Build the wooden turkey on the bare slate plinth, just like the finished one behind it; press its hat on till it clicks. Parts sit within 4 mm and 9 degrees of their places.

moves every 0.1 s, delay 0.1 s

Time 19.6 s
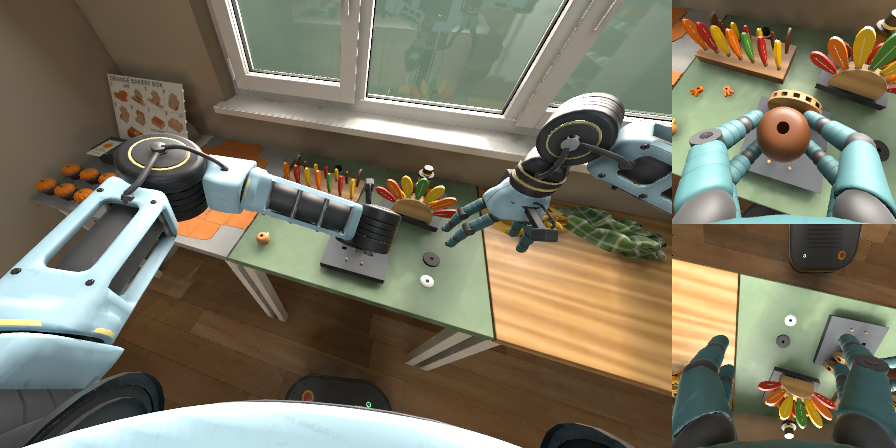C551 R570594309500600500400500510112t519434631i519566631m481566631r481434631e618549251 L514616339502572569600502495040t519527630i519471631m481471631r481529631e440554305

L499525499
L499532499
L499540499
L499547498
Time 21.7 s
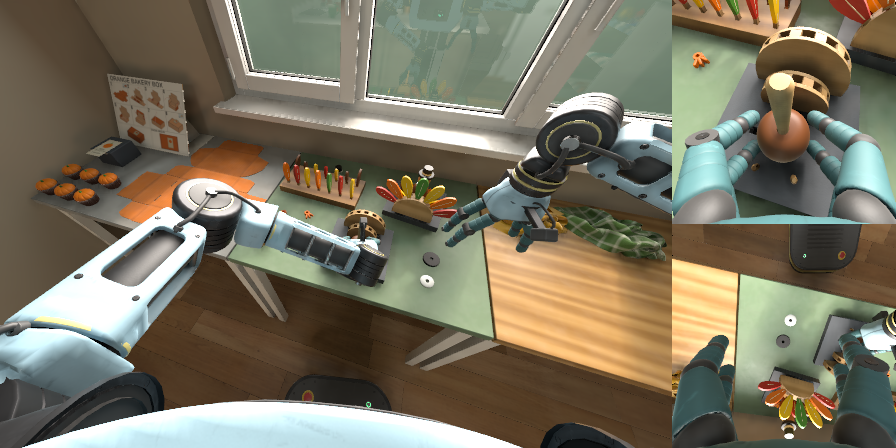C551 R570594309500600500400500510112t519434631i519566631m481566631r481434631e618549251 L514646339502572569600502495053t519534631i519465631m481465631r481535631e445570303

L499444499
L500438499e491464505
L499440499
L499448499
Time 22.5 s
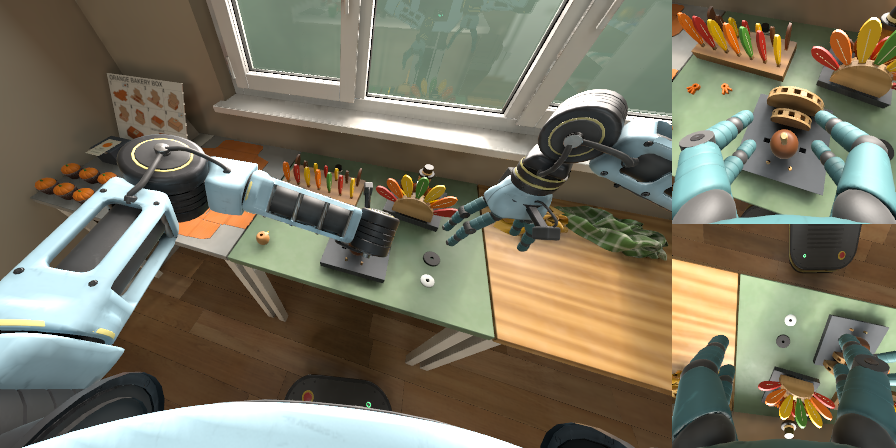C551 R570593309500600500400500510112t519434631i519566631m481566631r481434631e618549252 L514617339502572569600501495064t519540631i519460631m481460631r481540631e440553305

hold
hold
hold
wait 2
B502501499
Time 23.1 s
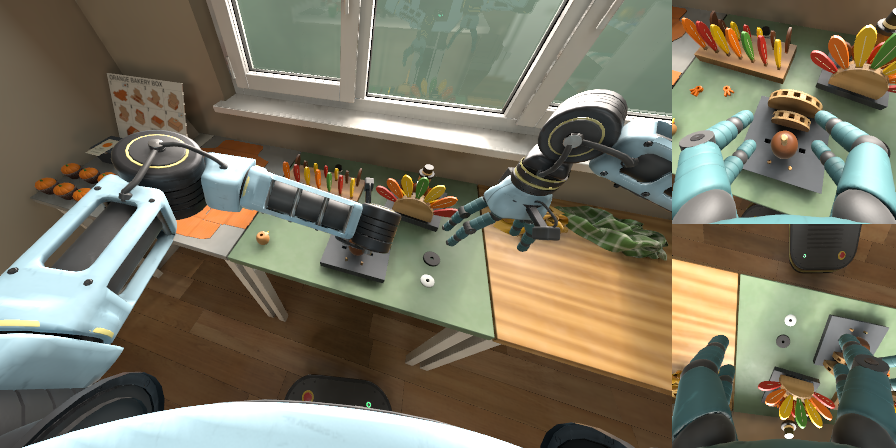C551 R570593309500600500400500510112t519434631i519566631m481566631r481434631e618549251 L514615339502572569600502495064t519540631i519460631m481460631r481540631e440552305

B508503497
B517506493
B526510489
B534514486
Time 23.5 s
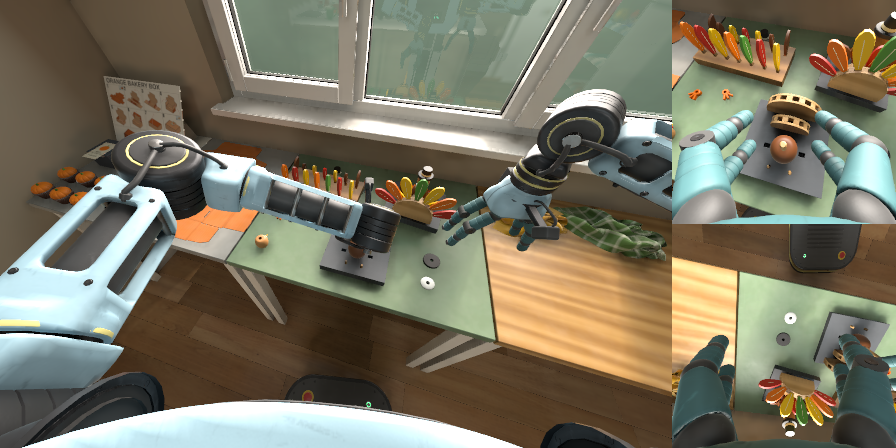C551 R570593310500600500400500510112t519434631i519566631m481566631r481434631e618549253 L514615340502572570600502495064t519540631i519460631m481460631r481540631e439553306

B542516483
B548518480
B553520478
B556521476
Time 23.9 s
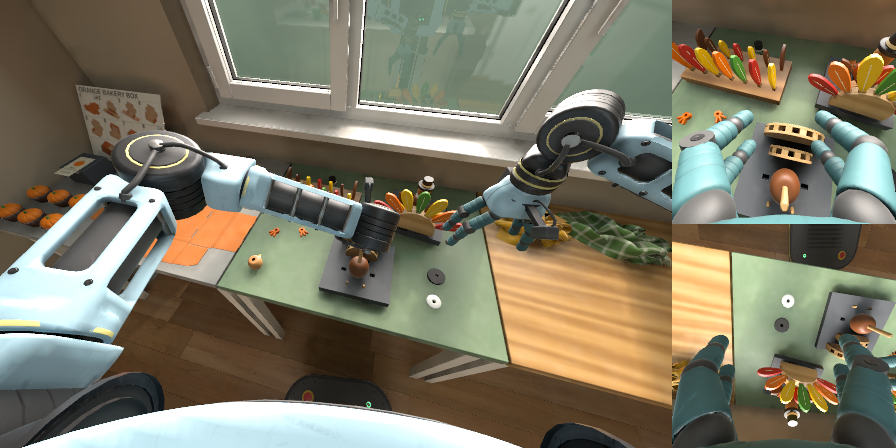C551 R570593310500600500400500510112t519434631i519566631m481566631r481434631e618549252 L514615340502572569600502495064t519540631i519460631m481460631r481540631e440553305

B558521475
B559522475
B558522476
B555521477
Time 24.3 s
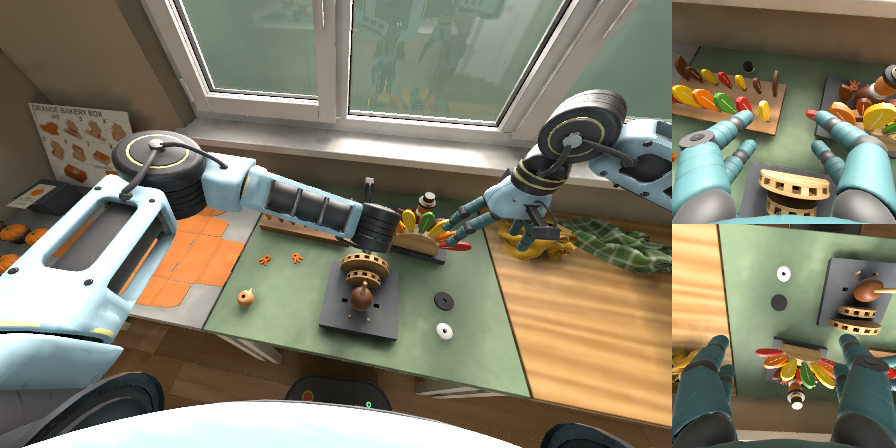C551 R570593309500600500400500510112t519434631i519566631m481566631r481434631e619549249 L514615339502572569600502495064t519540631i519460631m481460631r481540631e440552301

B551519479
B546517481
B539515484
B531512487
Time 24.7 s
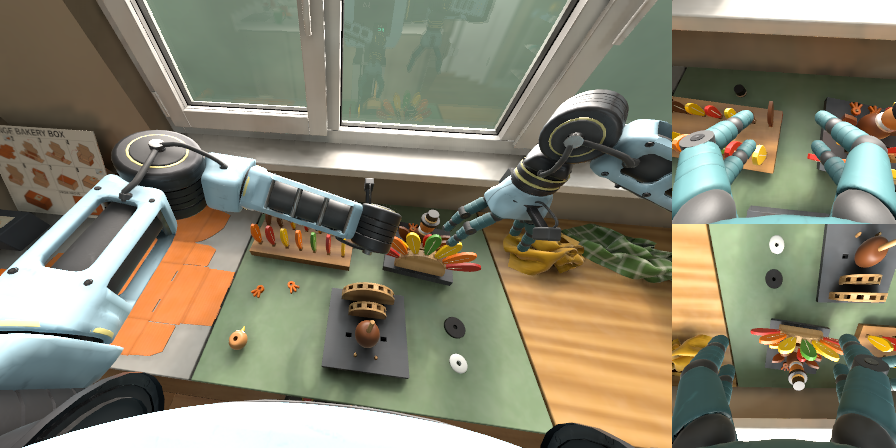C552 R570593309500600500400500510112t519434631i519566631m481566631r481434631e619549249 L514615339502572569600502495064t519540631i519460631m481460631r481540631e440552302

B523509490
B514505494
hold
L500499498
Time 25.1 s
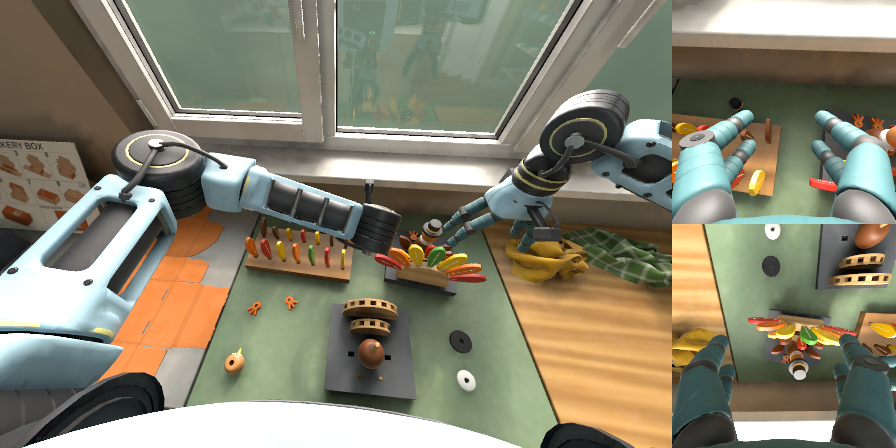C552 R570593309500600500400500510112t519434631i519566631m481566631r481434631e619549250 L514615338502572569600502495064t519540631i519460631m481460631r481540631e440552304

hold
hold
hold
hold
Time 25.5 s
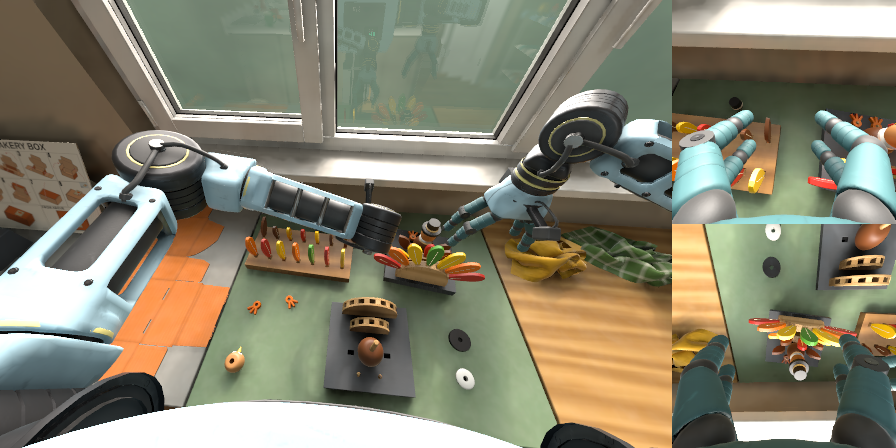C551 R570593309500600500400500510112t519434631i519566631m481566631r481434631e618549252 L514615339502572570600502495064t519540631i519460631m481460631r481540631e440552305

hold
hold
R506499498 L497502501496501500500t500497500i500502500m500502500r500497500
R516499497 L495507506490501500500t500488500i500512500m500512500r500488500
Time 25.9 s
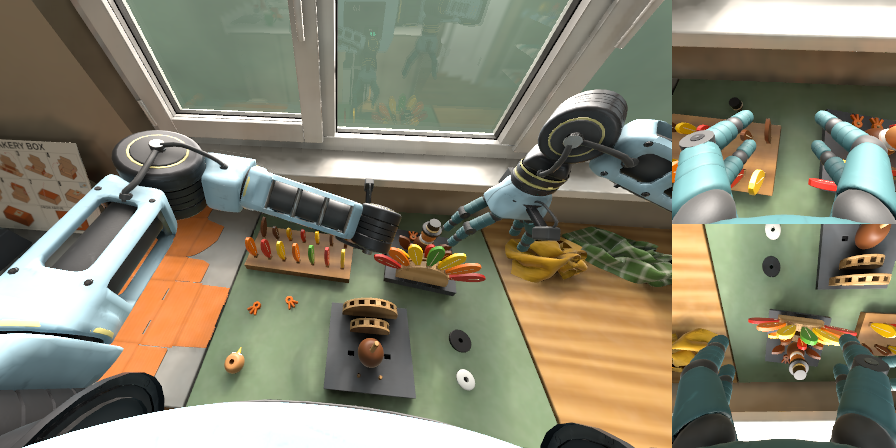C551 R570593309500600500400500510112t519434631i519566631m481566631r481434631e618549251 L514615339502572569600502495063t519540631i519460631m481460631r481540631e440552305

R535499496 L491515514478502501500t500488500r500488500
R553499495 L487523520467504502500t500488500i500512500m500512500r500488500
R569499493 L484529525458505502500t500499500i500502500m500502500r500498500
R577500492 L483533529454506502500t500496500i500508499m500508499r500493499
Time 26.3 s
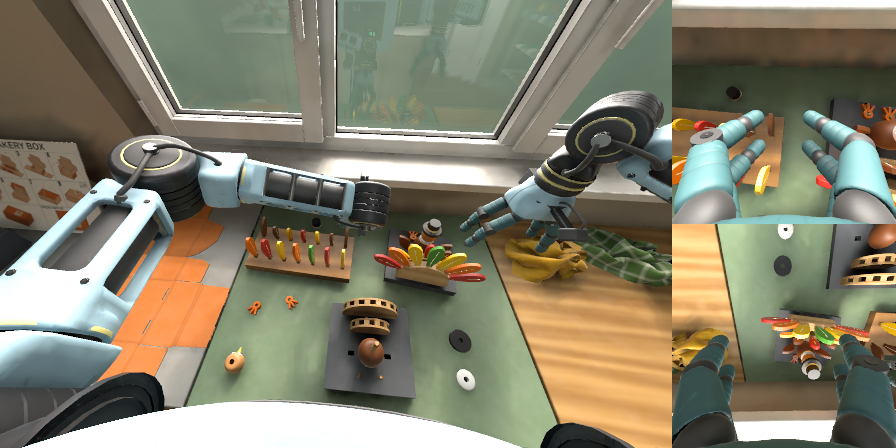C551 R581593309500600500400500510112t519434631i519566631m481566631r481434631e621550246 L511620343501586551600503493038t519526631i519472631m481472631r481527631e437554305

R574499492 L484533528456505502500t500496500i500505500m500505500r500495500
R565499492 L486531524461505501500i500505500m500505500
R549499494 L490526516471504501500t500497499i500506499m500506499r500495499
R533499495 L492520510480503500500t500492498i500513496m500513496r500487496
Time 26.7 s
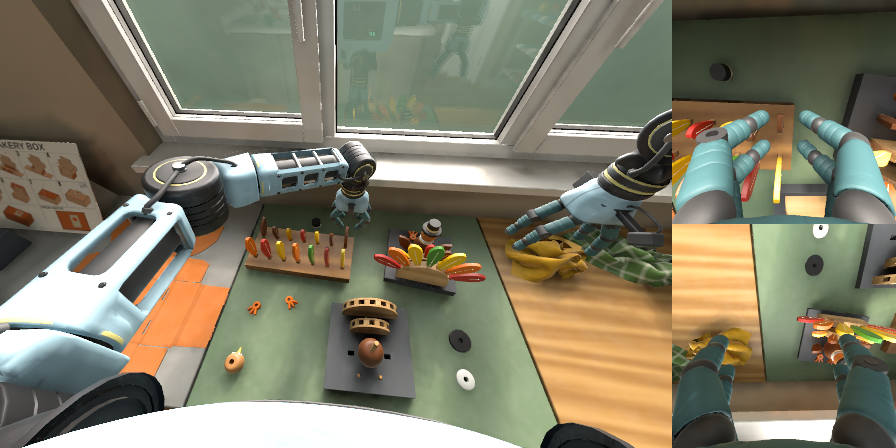C551 R603593306499600500400499510112t519434631i519566631m481566631r481434631e623552235 L507631351499600507599502487029t519523631i519477631m481477631r481523631e443561304

R518499496 L494514504t500498500i500504499m500504499r500496499
L496509502t500502501i500496501m500497501r500503501
L497505500499500500500
L498503500
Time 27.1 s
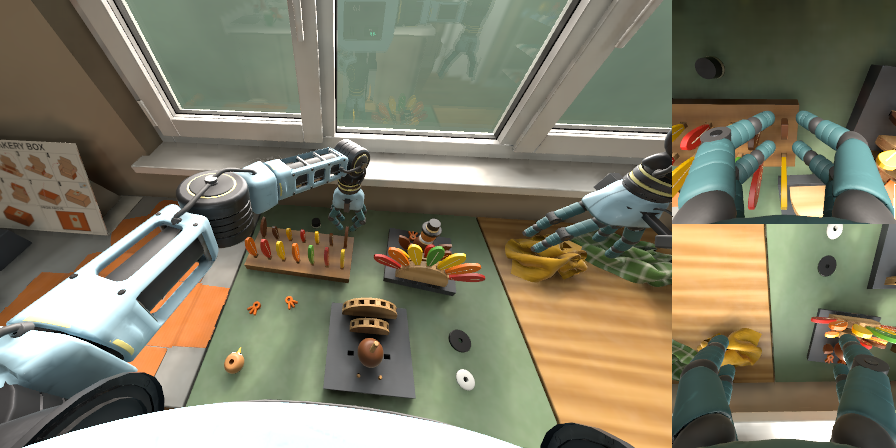C551 R609593305500600500400500510112t519434631i519566631m481566631r481434631e623553232 L505636353499600493599500485024t519521631i519481630m481481630r481519630e452566303

hold
L499501499
hold
hold
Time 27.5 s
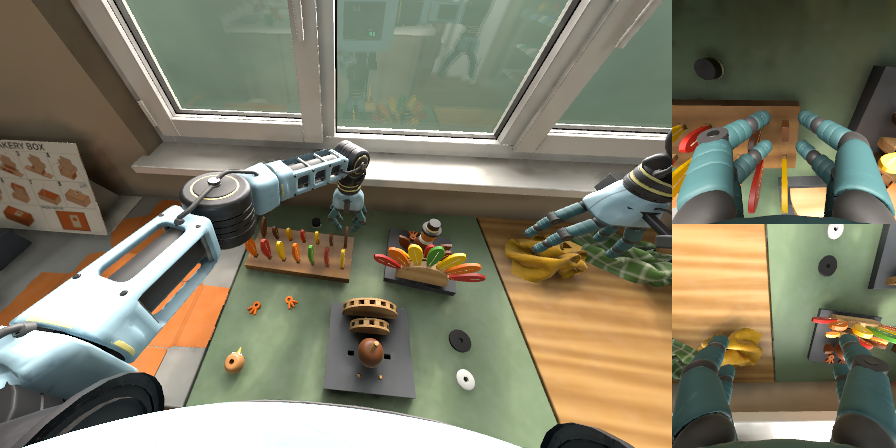C551 R610593305500600500400500510112t519434631i519566631m481566631r481434631e623553231 L505637353499600493599500485028t519522631i519478631m481479631r481521631e453567302

Lm500499500
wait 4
R498499500 L498499498
hold
hold
R498499499
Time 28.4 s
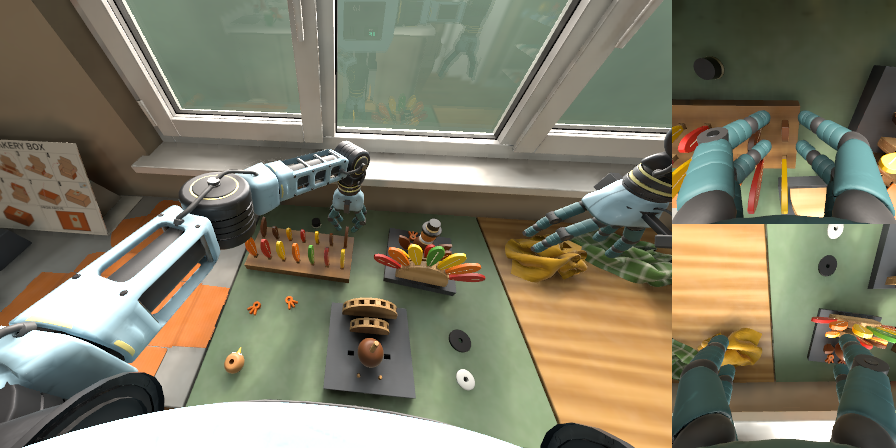C551 R609593306500600500400500510112t519434631i519566631m481566631r481434631e623553232 L505637353499600494599500485028t519522631i519478631m481478631r481521631e452567302

hold
hold
L499508497501499501500t500496500i500504500m500505500r500496500
L500516496
L500520496t500496500i500504500
